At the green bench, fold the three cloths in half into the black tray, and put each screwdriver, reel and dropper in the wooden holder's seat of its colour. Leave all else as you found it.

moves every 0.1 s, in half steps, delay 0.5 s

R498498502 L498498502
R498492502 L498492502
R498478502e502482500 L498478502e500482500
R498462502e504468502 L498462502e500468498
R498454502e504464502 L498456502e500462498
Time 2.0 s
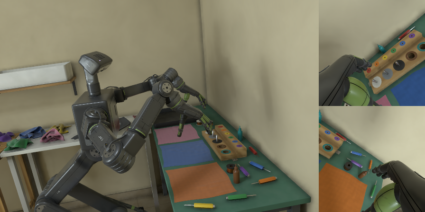C516 R521602499500600500600500505096t515488623i521606624m504606625r487607622l472604602e453599457 L533610601499600501400499495096t515512623i521394624m504394625r487393622l472396602e483584669

R498460502e502468502 L498462502e500466498
R498466502e500468500 L498466502e500468500
R498468502e498470500 L498468502e500470500
R496468502e496466498 L496470502e502468500
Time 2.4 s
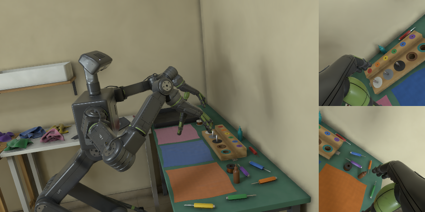C516 R521599499500600500600500505096t515488623i521606624m504606625r487607622l472604602e453597458 L533607601499600501400499495096t515512623i521394624m504394625r487393622l472396602e483582668

R496474502e492468496 L496476502e500470502
L498490502
R498498502
hold
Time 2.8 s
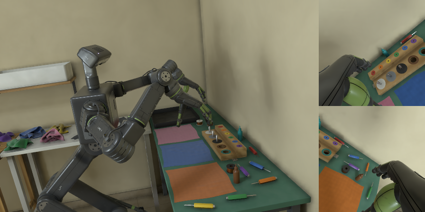C516 R521591499500600500600500505096t515488623i521606624m504606625r487607622l472604602e454590458 L533599601499600501400499495096t515512623i521394624m504394625r487393622l472396602e483574668

hold
hold
B500500502
B500501508
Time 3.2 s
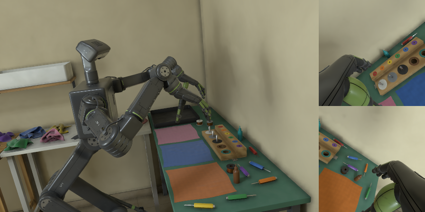C516 R521588499500600500600500505096t515488623i521606624m504606625r487607622l472604602e452584457 L533595601499600501400499495096t515512623i521394624m504394625r487393622l472396602e483568669

B500501517
B501502528
B501502538
B501503547
B501504555
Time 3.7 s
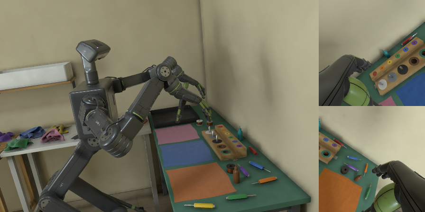C516 R521587500500600500600500505096t515488623i521606624m504606625r487607622l472604602e453584457 L533595601499600501400499495096t515512623i521394624m504394625r487393622l472396602e483569669

B501504561
B501504567
B502505573
B502506576
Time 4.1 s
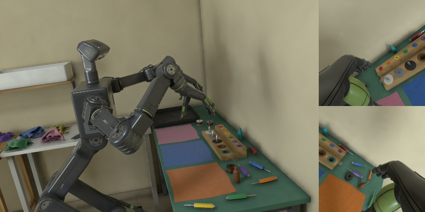C516 R528587510500600500599500513096t515488623i521606624m504606625r487607622l472604602e463584463 L531595612499600501401499487096t515512623i521394624m504394625r487393622l472396602e476569676

B501505578
B501505578
B501505577
B502505575
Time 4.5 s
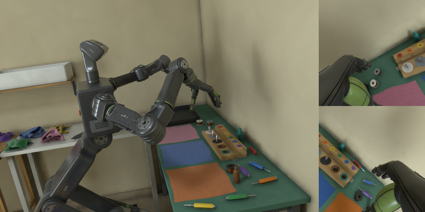C516 R539587536500600500595500531096t515488623i521606624m504606625r487607622l472604602e484584477 L524595637499600501405499469096t515512623i521394624m504394625r487393622l472396602e458569689

B502505571
B501505567
B501504560
B501503553
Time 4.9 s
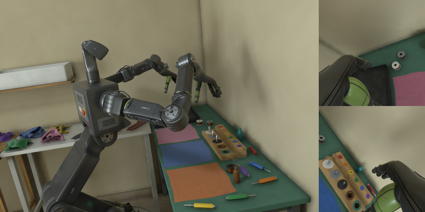C516 R547587572500600500585500553096t515488623i521606624m504606625r487607622l472604602e507584502 L508595667499600500415499447096t515512623i521394624m504394625r487393622l472396602e431569701

B501503545
B501503536
B501502527
B500501516
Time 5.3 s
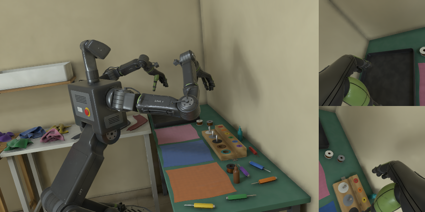C516 R546588606500600500571500570096t515488623i521606624m504606625r487607622l472604602e522584529 L487595690499600500429499430096t515512623i521394624m504394625r487393622l472396602e404569707

B500500507
hold
hold
hold
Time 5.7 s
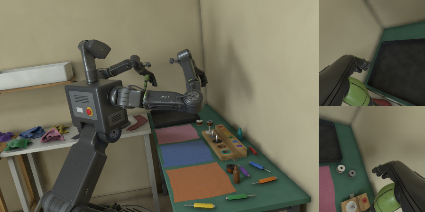C516 R541587628500600500560500580096t515488623i521606624m504606625r487607622l472604602e529584548 L470595702499600500439499420096t515512623i521394624m504394625r487393622l472396602e387569707

hold
hold
hold
hold
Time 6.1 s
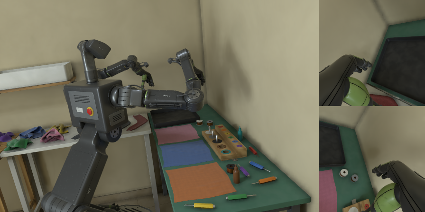C516 R539587632500600500558500582096t515488623i521606624m504606625r487607622l472604602e530584552 L467595704499600500442499419096t515512623i521394624m504394625r487393622l472396602e383569707

B500500495
B500500481
B500500463
B500500450
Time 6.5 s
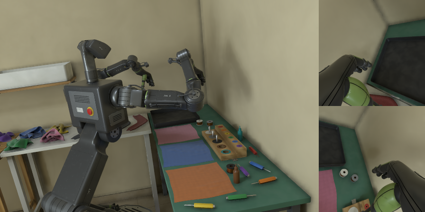C516 R539587632500600500558500582096t515488623i521606624m504606625r487607622l472604602e530584552 L467595704499600500442499419096t515512623i521394624m504394625r487393622l472396602e383569707

B500500448
B500500457
B500500474
hold
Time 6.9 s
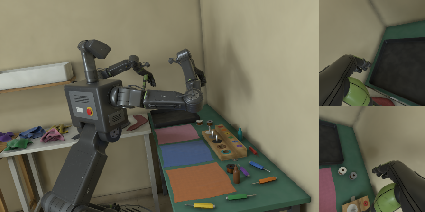C516 R541587627500600500561500579096t515488623i521606624m504606625r487607622l472604602e529584549 L471595702499600500439499421096t515512623i521394624m504394625r487393622l472396602e386569707

hold
hold
hold
hold
